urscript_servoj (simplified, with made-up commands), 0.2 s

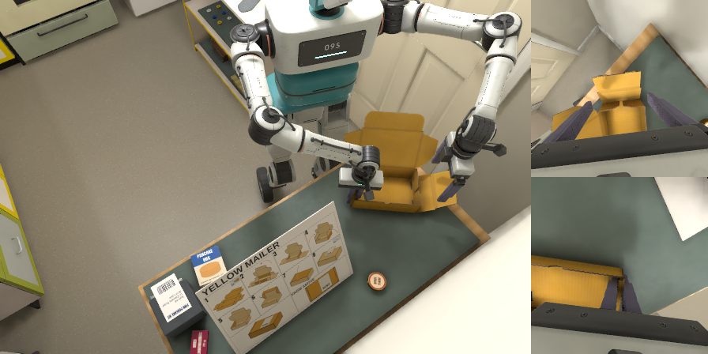R joints 89 6 -107 75 93 -73 -91, 481 9 828, 0 0 -100, -34 -94 0, 9. L joints 111 40 -120 84 -72 76 109, 527 262 936, 0 0 -100, 95 -33 0, 128. Torso joints 361. Base. Camera 944 -375 1961, -48 9 -87, 24 97 -3
right: servoj([1.5510, 0.0979, -1.8722, 1.3108, 1.6303, -1.2725, -1.5904])
right: rq_move(236)
left: servoj([1.9294, 0.6947, -2.1005, 1.4735, -1.2613, 1.3200, 1.9037])
left: rq_move(0)
set_torso([0.361])
set_base([0.000, 0.000, 0.0000])

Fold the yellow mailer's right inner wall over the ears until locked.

right: servoj([1.5455, 0.0956, -1.8747, 1.3041, 1.6300, -1.2704, -1.5963])
right: rq_move(239)
left: servoj([1.9408, 0.6924, -2.0730, 1.3957, -1.2429, 1.3791, 1.7326])
left: rq_move(66)
set_base([0.000, 0.000, 0.0002])
